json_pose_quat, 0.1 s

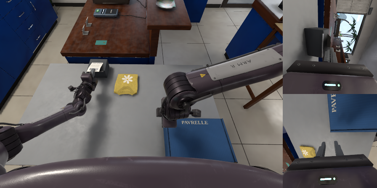R 364 -102 169, 30 0 -95, -95 1 -30, 29. L 685 297 106, 99 -2 -16, 16 0 99, 0. Base. Head 0 57. Camera 125 1 720, 54 0 -84, 0 -100 0
{"right": {"position": [0.364, -0.102, 0.169], "rotation": [0.107, -0.694, 0.704, -0.108], "gripper": 0.029}, "left": {"position": [0.685, 0.297, 0.106], "rotation": [0.464, 0.542, 0.533, 0.455], "gripper": 0.000}, "base": [0.000, 0.000, 0.000], "head": [-0.001, 1.000]}

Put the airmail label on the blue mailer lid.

{"right": {"position": [0.365, -0.102, 0.169]}, "left": {"position": [0.679, 0.297, 0.117]}}
